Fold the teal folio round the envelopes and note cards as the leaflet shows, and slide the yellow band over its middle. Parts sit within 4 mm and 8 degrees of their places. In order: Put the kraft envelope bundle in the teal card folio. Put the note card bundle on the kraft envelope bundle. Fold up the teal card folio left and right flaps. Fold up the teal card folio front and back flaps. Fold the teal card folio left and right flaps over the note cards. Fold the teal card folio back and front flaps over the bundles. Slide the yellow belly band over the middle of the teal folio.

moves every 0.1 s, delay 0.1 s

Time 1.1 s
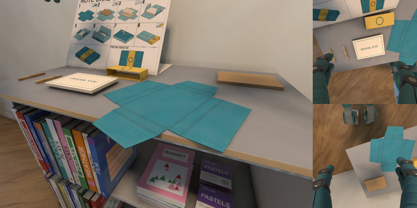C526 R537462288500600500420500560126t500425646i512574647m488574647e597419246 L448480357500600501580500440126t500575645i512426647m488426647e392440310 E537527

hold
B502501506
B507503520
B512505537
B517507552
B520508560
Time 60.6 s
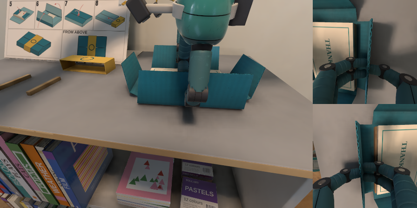C532 R510529303501599516511484598000t500488628i512503629m488502630e583461297 L514529343498599484510516598000t500512627i512497629m488497629e447462323 E511532

R500500503m500495498 L500499497t500495498i500504499
R501499505t500506497 L499498495
R501497508 L499497493499500500500
R501495509502500499500 L499496492498500500500t500494497m500504498
R501493509504500499500 L499494491496500501500
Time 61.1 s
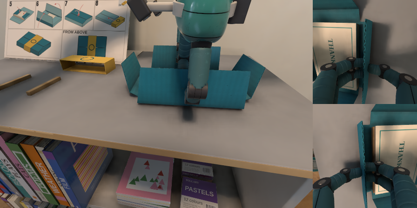C532 R510528304501599515511484598000t500487629i512503630m488502631e584460297 L513528342499599484510516598000t500513629i512497630m488497630e446462323 E511532

R501492509505500499500 L499492491494501501500
R501492509507500499500m500493495 L499492492493501501500
R501493508508500499500e499491500 L499494492492500501500
R501496507507500500500e498494500 L499496494493500501500i500506496
R501498506505501500500e498497500 L500498495495500500500
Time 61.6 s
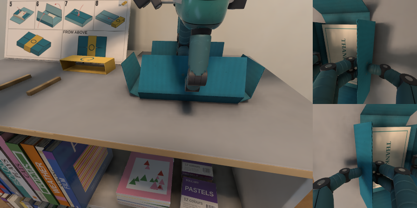C532 R511524308503597525511475596000t500486629i512504630m488503632e583457297 L513524338497597475510525596000t500514629i512496631m488497631e447461323 E511532

hold
hold
hold
hold
hold
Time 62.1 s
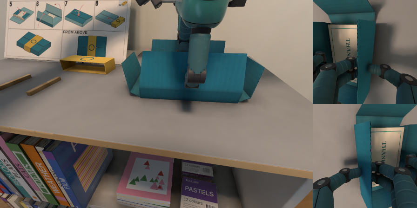C532 R511523309503596529511471595000t500486629i512504630m488503631e583456297 L513523337497596471510529595000t500514629i512497631m488497631e447462323 E511532

Rt500506497m500493495 Lt500494498i500505496
Rt500503499i500498499m500497498 Lt500497499i500502498m500502498
Rt500499500i500501500m500501500 Lt500501500i500499500m500499500
Rt500498500i500502500m500502500 Lt500502500i500498500m500498500
Rt500497500i500503500m500503500 Lt500503500i500497500m500497500
Rt500496500i500504500m500504500 Lt500504500i500496500m500496500
Rt500492500i500512500m500514499 Lt500509500i500487499m500487499
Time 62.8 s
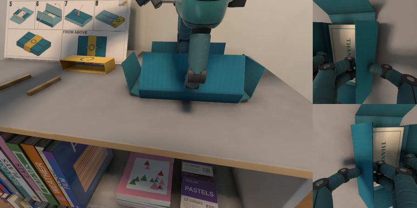C532 R511523309503596529511471595006t500483630i512506631m488505632e583456297 L513523337497596471510530595006t500517629i512494631m488494631e447462323 E511532

Rt500482499i500519500m500521499 Lt500518500i500482499m500482499
Rt500476505i500520504m500520503 Lt500523506i500474504m500474504
Rt500469514i500524511m500524511 Lt500531514i500475511m500475511
Rt500483515m500517510 Lt500518515
Rt500498508i500512507m500512507 Lt500504509
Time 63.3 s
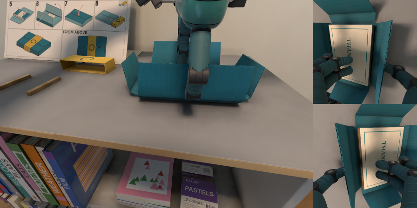C532 R511523309503596529511471595062t500453639i512532638m488532638e583456297 L513523337497596470510530595065t500547639i512465638m488465638e447462323 E511532

Rt500507500i500506502m500506502 Lt500492500i500496502m500496502
Rt500508497i500505501m500505501 Lt500492497i500497501m500497502
Ri500505501 Li500497501m500496501
Rm500505501 Lt500498498i500497501
Ri500505500m500505500 Lt500499499i500496501
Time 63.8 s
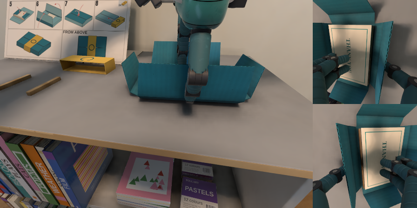C532 R511523309503596529511471595064t500458641i512539642m488538642e583456297 L513523337497595470510530595065t500543642i512461642m488461642e447462323 E511532

R500499500499500500500m500505500 L500499500501501500500i500496500
R500497497497500500500 L501498504503501500500m500496500
R500494492494500501500 L501495508506500500500
R499491488492500501500i500501500m500500499 L502492512508500499500i500499500m500499500
R498486486492500501500i500498500m500498500 L501486514509500499500i500501500m500501500
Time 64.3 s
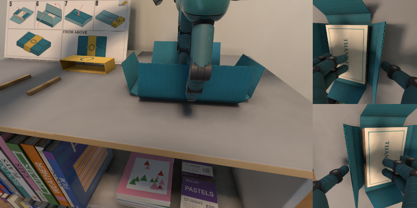C532 R511522306502597523511477597068t500459641i512543642m488543642e583456297 L513522340497597476510524596067t500542641i512458642m488458642e447461323 E511532

R498480487491500501500 L501480514509500499500i500502500m500502500
R505480491491500501500m500498500 L495479510509500499500
R515482496492501501500 L486481504508501499500
R528487502494503501500i500499500 L472488498506502499500
R539494507496504500500 L460493493504504499500
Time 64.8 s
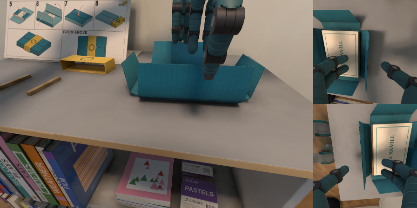C532 R514512301501600508513492599065t500459641i512541642m488541642e587452294 L509512345499600491512509599066t500542641i512459642m488459642e442453323 E511532

R546498510497504500500e540497476 L454497490502504500500e450492493
R547498511497504500500e539497473 L453498489502504500500e453492491
R546500515497504500500e532499475 L455500485502504500500e452495488
R542503520498504500500 L457503480502504500500e455497485
R537508524498504500500 L462507477501504500500e460498484
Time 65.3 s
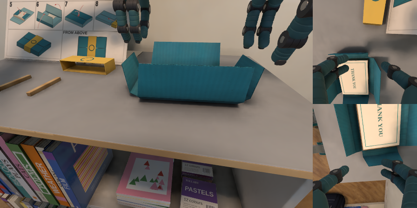C532 R539511308500600503520497598065t500459641i512541642m488541642e608451282 L485511338500600497519503598066t500542641i512459642m488459642e417450319 E511532

R533512526498504500500 L467511475501504500500
R522519520498503500500 L479518479501503500500
R507525512 L492525488
R493521505 L506522495
R484512503501500501500 L517512497499500499500
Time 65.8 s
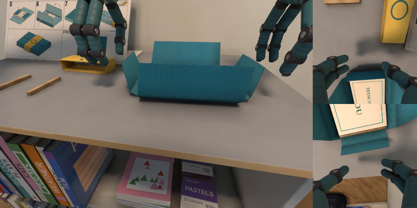C532 R550520318500600499525501597065t500459641i512541642m488541642e613456277 L474520328500600500524500597066t500542641i512459642m488459642e402451313 E511532

R480503503501500502500 L521502497500500497500
R480497502501500503500 L520497498500500496500
R480495502501500504500 L518496498499500496500
R482497502501500505500 L518497498499500495500
R483500502500500505500e494500505 L517500498500500495500
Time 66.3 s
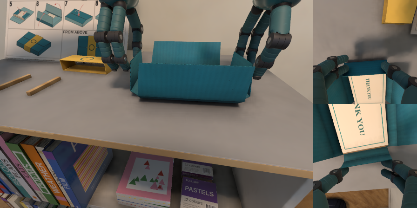C532 R539521319495600501525501597065t500459641i512541642m488541642e609458282 L484521327505600499524500597066t500542641i512459642m488459642e408454316 E511532

R485503502500500505500 L515503498500500495500
R487505502501500504500 L513505499499500496500
R489507501501500504500 L511507499499500497500
R491508501500500503500 L509509499500500497500
R494509500500500503500 L506509499500500497500
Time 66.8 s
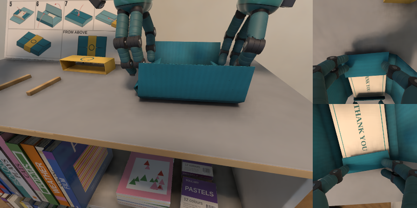C532 R532523320487599502525502597065t500459641i512541642m488541642e606460284 L492523326513599498524499597066t500542641i512459642m488459642e411457318 E511532

R496508500 L503508499e499500500
R498505500 L502506499500500499500e500499500
R499504500 Lt500499500
hold
hold
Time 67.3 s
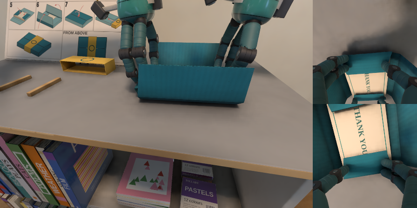C532 R531526320485599502525501597064t500459641i512540642m488540641e606462284 L493526326515599498524498597066t500542641i512459642m488459642e411458318 E511532

hold
hold
Rm500501502
R500502499499500502500 L499501501500500499500
R503501499500500504500 L497500501499500496500
R505500499500499507500 L494499501499500493500
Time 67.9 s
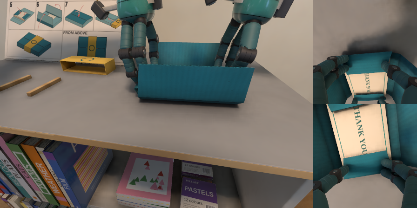C532 R531526320484599503525502597065t500459641i512540642m488540642e606462284 L493526326516599498524498597065t500541641i512459642m488459642e411458318 E511532

R506500499500499509500 L493499501499500491500
R506500499500500511500 L493500501499500489500
R506501499501500511500 L494502501498500489500t500500499
R504503499501500511500 L496502501498500489500
R501503500501500510500m500500499 L500502500499500491500
